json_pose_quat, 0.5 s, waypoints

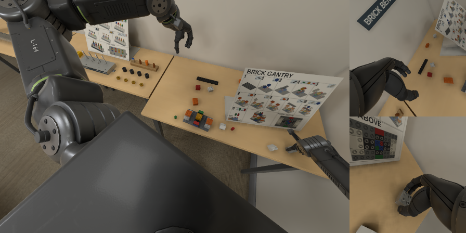R 592 -361 801, 0 0 -100, 75 -66 0, 37, tips 13 14 104, 20 63 105, 5 64 105, -8 34 55, -18 33 50. L 512 310 1125, 0 -1 -100, -99 17 -1, 44, tips 13 -11 104, 20 -68 105, 5 -68 105, -9 -34 55, -18 -33 50. Base. Camera 106 40 1416, 38 29 -88, 61 -79 0
{"right": {"position": [0.592, -0.361, 0.801], "rotation": [0.002, 0.911, 0.412, 0.000], "gripper": 0.037, "thumb": [0.013, 0.014, 0.104], "index": [0.020, 0.063, 0.105], "middle": [0.005, 0.064, 0.105], "ring": [-0.008, 0.034, 0.055], "little": [-0.018, 0.033, 0.050]}, "left": {"position": [0.512, 0.310, 1.125], "rotation": [0.001, 0.645, -0.764, 0.004], "gripper": 0.044, "thumb": [0.013, -0.011, 0.104], "index": [0.020, -0.068, 0.105], "middle": [0.005, -0.068, 0.105], "ring": [-0.009, -0.034, 0.055], "little": [-0.018, -0.033, 0.050]}, "base": [0.000, 0.000, 0.000]}

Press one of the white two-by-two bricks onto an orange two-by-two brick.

{"right": {"position": [0.592, -0.361, 0.799], "rotation": [0.003, 0.911, 0.413, 0.000], "gripper": 0.015, "thumb": [0.012, 0.021, 0.104], "index": [0.020, 0.058, 0.105], "middle": [0.005, 0.058, 0.105], "ring": [-0.008, 0.034, 0.056], "little": [-0.017, 0.033, 0.049]}, "left": {"position": [0.512, 0.309, 1.125], "gripper": 0.045, "little": [-0.018, -0.033, 0.049]}}
